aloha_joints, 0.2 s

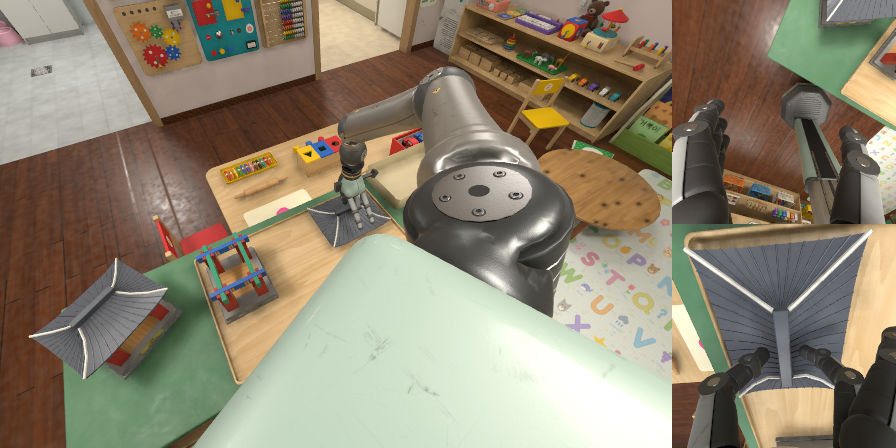R joints 68 69 -110 65 -49 9 -64, 427 -613 76, 0 1 -100, -91 41 0, 33, tips 0 -26 145, 23 102 129, 0 25 147, -23 103 129. L joints -28 134 38 132 -63 27 -107, 405 268 443, 0 0 -100, 0 -100 0, 126, tips 0 76 145, 23 -74 147, 0 -74 147, -23 -74 147. Torso joints 877. Base. Head -55 53. Camera 97 -62 835, 34 -49 -80, -82 -57 0
[-0.495, 2.330, 0.655, 2.305, -1.106, 0.474, -1.865, 1.00, 0.000, 0.076, 0.145, 0.023, -0.074, 0.147, 0.000, -0.074, 0.147, -0.023, -0.074, 0.147, 1.188, 1.197, -1.927, 1.134, -0.852, 0.160, -1.125, 0.27, 0.000, -0.026, 0.145, 0.023, 0.102, 0.129, 0.000, 0.025, 0.147, -0.023, 0.103, 0.129, 0.877, 0.000, 0.000, 0.000, -0.960, 0.931]

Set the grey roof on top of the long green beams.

[-0.495, 2.330, 0.655, 2.306, -1.107, 0.473, -1.865, 1.00, 0.000, 0.076, 0.145, 0.023, -0.074, 0.147, 0.000, -0.074, 0.147, -0.023, -0.074, 0.147, 1.175, 1.186, -1.928, 1.121, -0.841, 0.165, -1.123, 0.27, 0.000, -0.026, 0.145, 0.023, 0.102, 0.130, 0.000, 0.025, 0.147, -0.023, 0.103, 0.130, 0.877, 0.000, 0.000, 0.000, -0.959, 0.931]
